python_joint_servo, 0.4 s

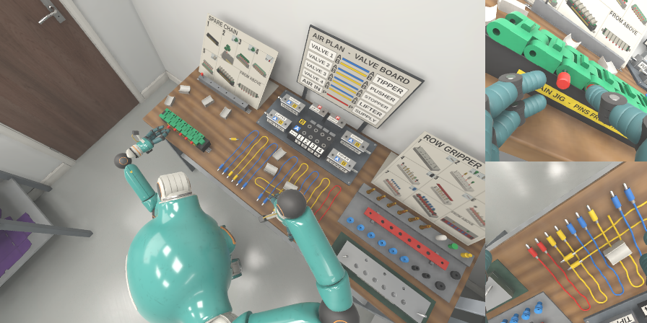R joints 126 39 -55 103 112 -108 8, 372 11 1088, 0 0 -100, 0 100 0, 126, tips 0 -75 146, 12 74 147, -12 74 147. L joints -2 -3 117 120 -78 83 -111, 37 607 917, 87 45 -18, 48 -72 51, 33, tips 0 26 145, 12 -25 146, -12 -25 146. Torso joints 406. Base. Camera 251 -63 1905, 8 36 -93, 93 -35 -6
right.servo_j([2.201, 0.683, -0.968, 1.795, 1.958, -1.891, 0.144])
right.gripper.move(0.126)
right.move_thumb(0.000, -0.075, 0.146)
right.move_index(0.012, 0.074, 0.147)
right.move_middle(-0.012, 0.074, 0.147)
left.servo_j([-0.037, -0.056, 2.035, 2.089, -1.359, 1.456, -1.940])
left.gripper.move(0.033)
left.move_thumb(0.000, 0.026, 0.145)
left.move_index(0.012, -0.025, 0.146)
left.move_middle(-0.012, -0.025, 0.146)
torso.move(0.406)
base.move(0.000, 0.000, 0.000)

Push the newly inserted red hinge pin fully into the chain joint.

left.servo_j([0.019, -0.094, 2.078, 2.167, -1.374, 1.485, -1.913])
left.gripper.move(0.034)
